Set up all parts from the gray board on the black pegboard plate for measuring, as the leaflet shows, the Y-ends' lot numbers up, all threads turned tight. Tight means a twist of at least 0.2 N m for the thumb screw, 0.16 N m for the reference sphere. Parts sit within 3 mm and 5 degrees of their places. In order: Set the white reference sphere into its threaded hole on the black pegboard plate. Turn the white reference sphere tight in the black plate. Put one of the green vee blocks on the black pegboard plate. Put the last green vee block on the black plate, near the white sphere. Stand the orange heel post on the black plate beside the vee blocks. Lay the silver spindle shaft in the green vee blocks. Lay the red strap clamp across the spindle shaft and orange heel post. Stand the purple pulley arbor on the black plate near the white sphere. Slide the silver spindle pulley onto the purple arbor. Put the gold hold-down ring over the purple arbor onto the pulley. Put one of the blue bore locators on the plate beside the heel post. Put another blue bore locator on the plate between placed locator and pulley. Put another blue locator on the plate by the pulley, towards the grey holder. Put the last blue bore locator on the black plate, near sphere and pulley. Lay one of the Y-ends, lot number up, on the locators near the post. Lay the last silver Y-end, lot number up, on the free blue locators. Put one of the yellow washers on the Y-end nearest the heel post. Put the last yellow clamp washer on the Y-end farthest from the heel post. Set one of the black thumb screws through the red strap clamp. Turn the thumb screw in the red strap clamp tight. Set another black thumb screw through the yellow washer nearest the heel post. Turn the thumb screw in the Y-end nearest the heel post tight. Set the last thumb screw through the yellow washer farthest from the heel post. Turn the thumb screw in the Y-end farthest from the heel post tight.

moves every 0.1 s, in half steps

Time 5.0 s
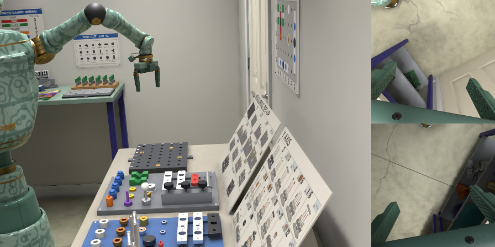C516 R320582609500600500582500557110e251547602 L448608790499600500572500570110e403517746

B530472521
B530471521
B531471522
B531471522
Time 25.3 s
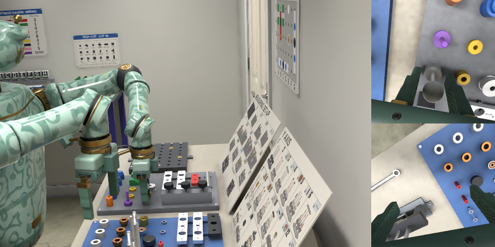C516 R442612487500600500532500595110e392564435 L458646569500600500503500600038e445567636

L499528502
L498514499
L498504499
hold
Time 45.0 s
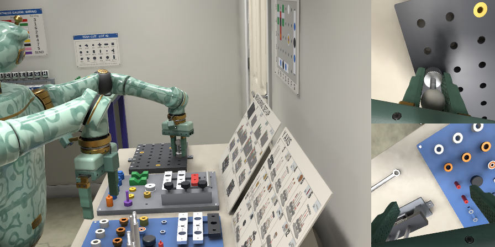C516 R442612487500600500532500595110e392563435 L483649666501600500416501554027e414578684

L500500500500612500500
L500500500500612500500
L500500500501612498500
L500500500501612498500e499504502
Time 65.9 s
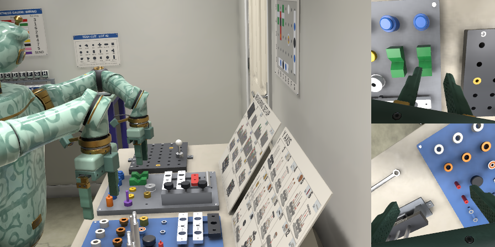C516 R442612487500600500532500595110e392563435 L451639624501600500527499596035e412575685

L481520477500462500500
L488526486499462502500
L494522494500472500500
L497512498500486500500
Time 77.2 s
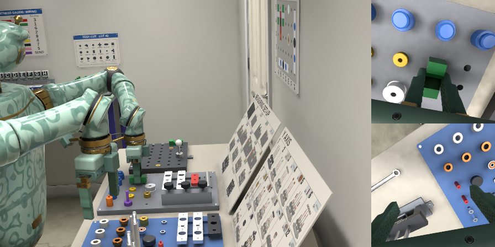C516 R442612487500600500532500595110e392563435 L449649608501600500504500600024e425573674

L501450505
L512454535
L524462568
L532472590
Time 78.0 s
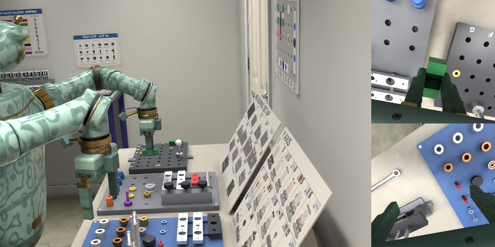C516 R442612487500600500532500595110e392563435 L460634636500600500503500600024e408574687

L537480597
L538480600
L538478600
L538478600
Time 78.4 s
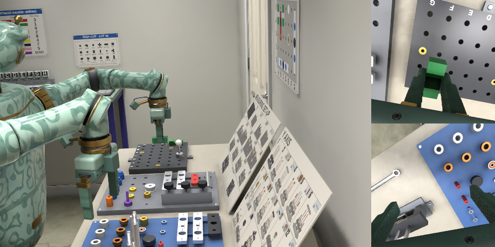C516 R442612487500600500532500595110e392563435 L467630654500600500503500600024e403576690

L539480598
L539484598
L537490594e515492495
L530516579e514496492
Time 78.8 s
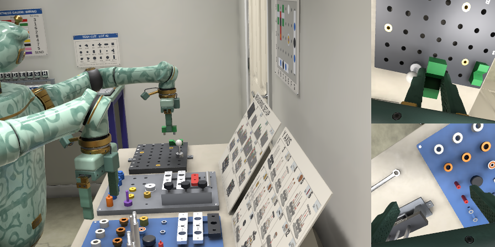C516 R442612487500600500532500595110e392563435 L476626677500600500503500600024e404575689

L523542556
L512564531
L504572512501500498500
L501564503
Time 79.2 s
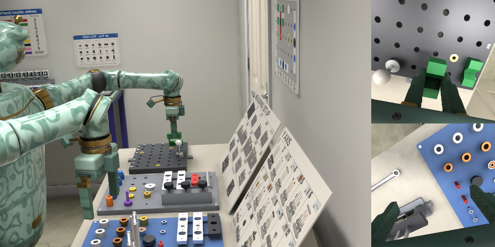C516 R442612487500600500532500595110e392563435 L479638685500600500503500600024e407578688

L498546499
L498524499
hold
hold
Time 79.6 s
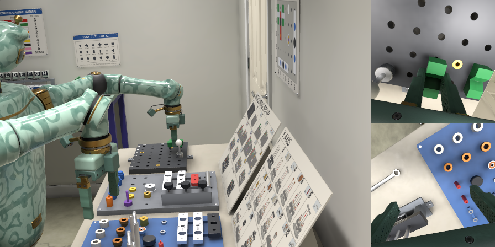C516 R442612487500600500532500595110e392563435 L479645685500600500503500600024e407580688

hold
hold
hold
L499496497
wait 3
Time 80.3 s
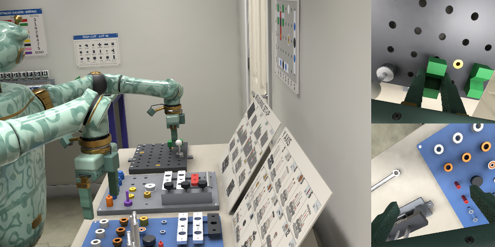C516 R442612487500600500532500595110e392563435 L479644685500600500503500600024e407580688

L499504502
L499510502
L500508500
L500504500
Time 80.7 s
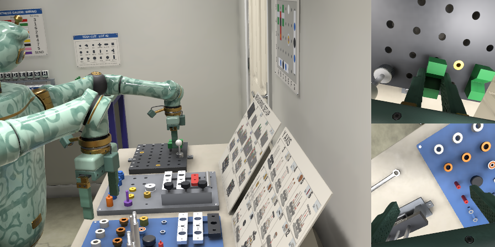C516 R442612487500600500532500595110e392563435 L479646685500600500503500600024e407580688

hold
L499500502
L497500501
hold
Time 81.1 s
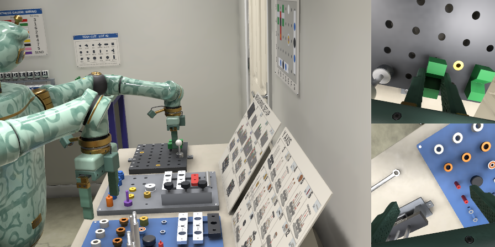C516 R442612487500600500532500595110e392563435 L479646685500600500503500600024e407580688

L498502499
L498504499
L498508499
L500510500
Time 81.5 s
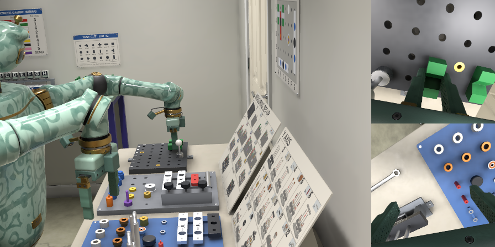C516 R442612487500600500532500595110e392563435 L479648685501600500503500600024e407580688

L500512500
L498510499
L497506501
hold
hold
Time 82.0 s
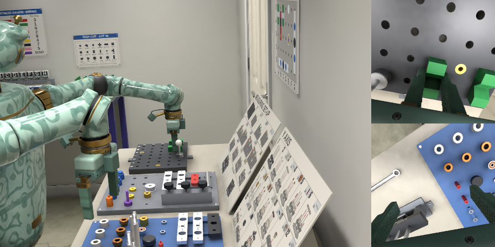C516 R442612487500600500532500595110e392563435 L479650685500600500503499600024e408581688

L500502500500500500512
hold
hold
hold
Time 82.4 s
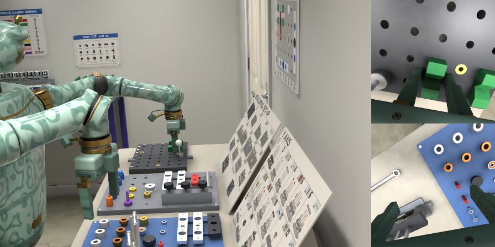C516 R442612487500600500532500595110e392563435 L479650685500600501503499600036e408581688

L497488501
L497472501
L498454499500500500496
L497438493
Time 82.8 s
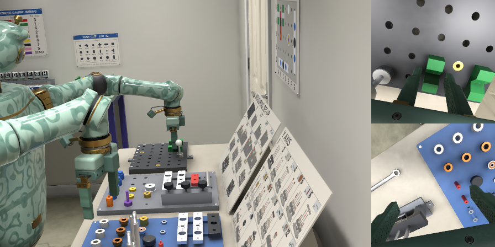C516 R442612487500600500532500595110e392563435 L479645685500600501503499600036e407580688

L488444469
L471470431
L460490404
L455496393e489494507
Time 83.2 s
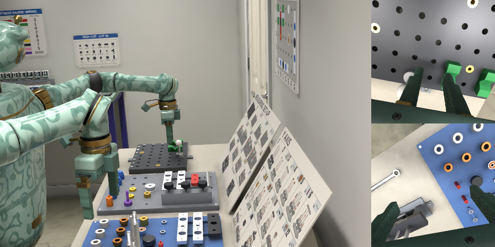C516 R442612487500600500532500595110e392563435 L474637673501600501503499600032e403579690

L455496393e496490502
L455496393
L453498392
L453498392
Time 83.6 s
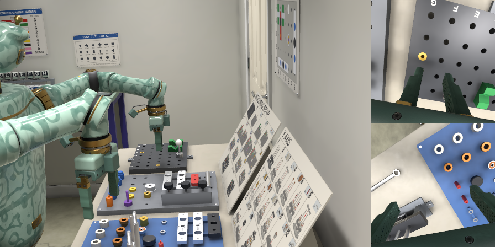C516 R442612487500600500532500595110e392563435 L466636653501600501503499600032e404577690

L455498393
L456498392
L454498391
L453498392e556468461
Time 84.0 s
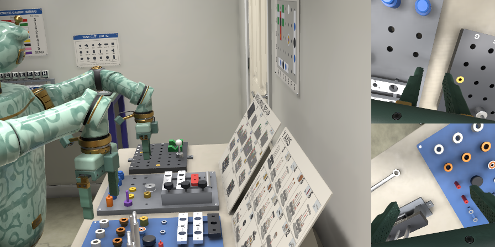C516 R442612487500600500532500595110e392563435 L455636628501600501503499600032e412574685

L455498393
L456496392
L456496392
L453498392
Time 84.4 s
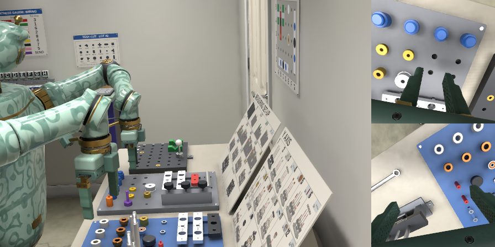C516 R442612487500600500532500595110e392563435 L446635605501600501503499600032e425566673

L453498392
L456498392
L456498392
L455500393
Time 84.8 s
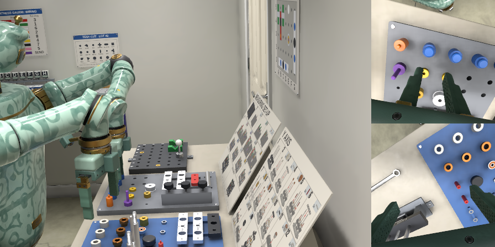C516 R442612487500600500532500595110e392563435 L437635586501600501504499600032e438560652

L461510414
L476524446
L488526474
L496514491
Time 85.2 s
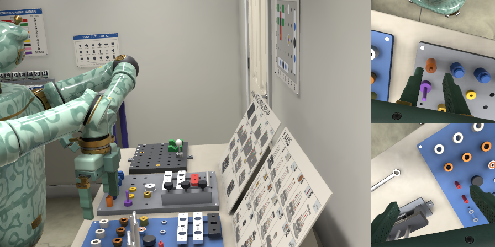C516 R442612487500600500532500595110e392563435 L431639570501600500504500600032e443560637

hold
hold
hold
L498510499
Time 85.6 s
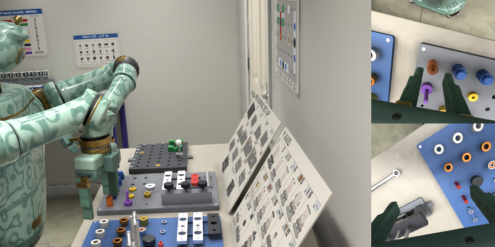C516 R442612487500600500532500595110e392563435 L431639570500600500504500600032e443560637

L498522499
L500534500
L500540500
L500536500
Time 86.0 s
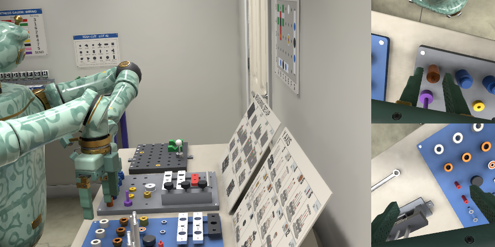C516 R442612487500600500532500595110e392563435 L431647569500600500504500600032e445565636

L498524499
L498510499
L497502501
hold
L499500502500500500468
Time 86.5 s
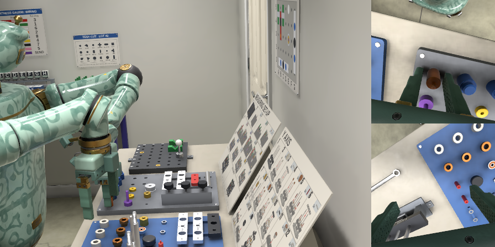C516 R442612487500600500532500595110e392563435 L431649569500600500504500600032e445567635

hold
hold
L500498500
L500490500
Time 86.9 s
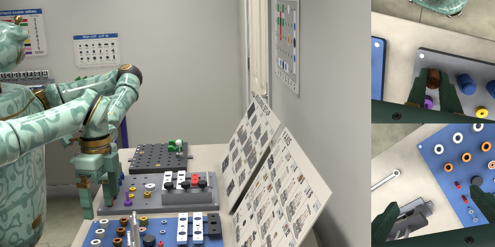C516 R442612487500600500532500595110e392563435 L431649569500600500504500600019e445567635

L500476500
L500462500
L501450503
L514454520
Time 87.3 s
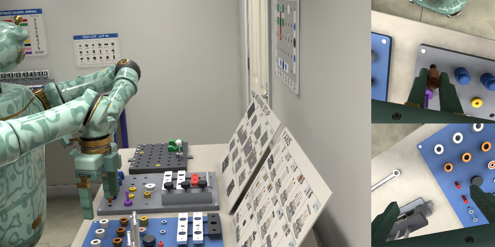C516 R442612487500600500532500595110e392563435 L431642570500600500504500600019e444562637

L539472552
L558488579
L560498590e465528600
L550500595500500500500e456530600
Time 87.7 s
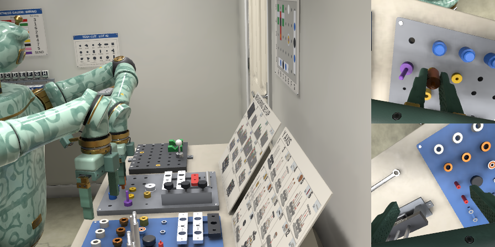C516 R442612487500600500532500595110e392563435 L442638584500600499504501600019e438563654

L539500603
L529500606
L523500609
L518500609
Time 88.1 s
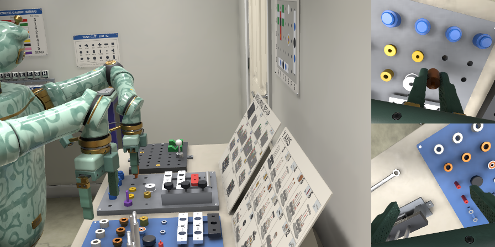C516 R442612487500600500532500595110e392563435 L449638606500600499504501600019e425569674

L518500609
L518502609
L518502609
L518500609
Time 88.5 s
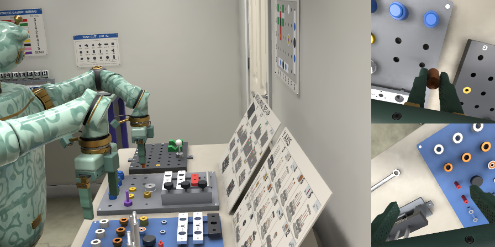C516 R442612487500600500532500595110e392563435 L453639630500600499503501600019e409575687

L520500610
L520500610
L520500610
L520500610
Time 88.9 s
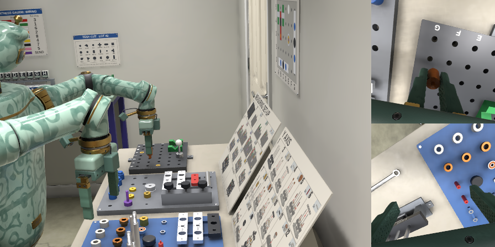C516 R442612487500600500532500595110e392563435 L457639653500600499503501600019e397580693

L520500610
L522500611
L522500611
L520500610
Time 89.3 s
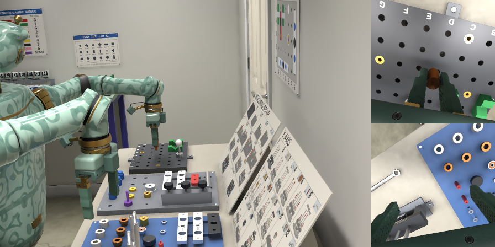C516 R442612487500600500532500595110e392563435 L461639676500600499503501600019e391582695

L519502607
L517512587
L512524554
L506524525
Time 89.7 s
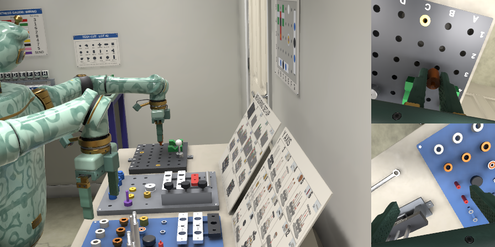C516 R442612487500600500532500595110e392563435 L464642694499600499503501600019e392582694

L503512507
L500502500
hold
hold
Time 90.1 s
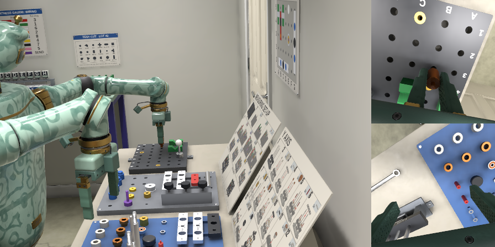C516 R442612487500600500532500595110e392563435 L465644695500600500503500600019e393583694

L500502500
L498506499
L498508499
hold
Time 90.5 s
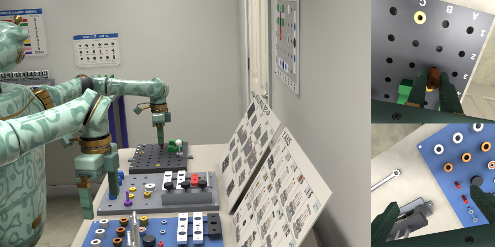C516 R442612487500600500532500595110e392563435 L465645695500600500503500600019e393583694

L499502502
hold
hold
L497500501
L498502499
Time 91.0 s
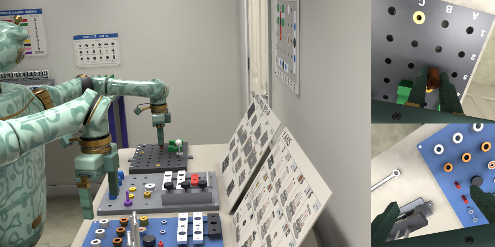C516 R442612487500600500532500595110e392563435 L465645695500600500503500600019e393583694

L500504500
L500508500
L498510499
L498512499
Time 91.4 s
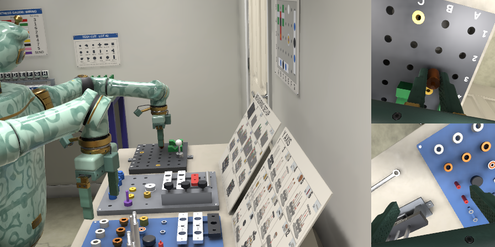C516 R442612487500600500532500595110e392563435 L465647695500600500503500600019e393583694

L500512500
hold
hold
hold
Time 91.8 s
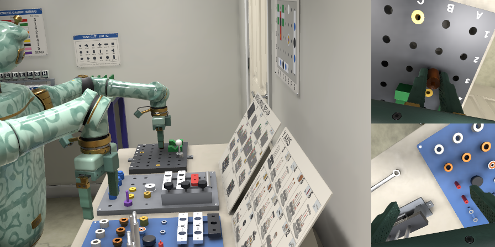C516 R442612487500600500532500595110e392563435 L465648695500600500503500600019e393583694

L498504499500500500513
hold
hold
hold
L499494502
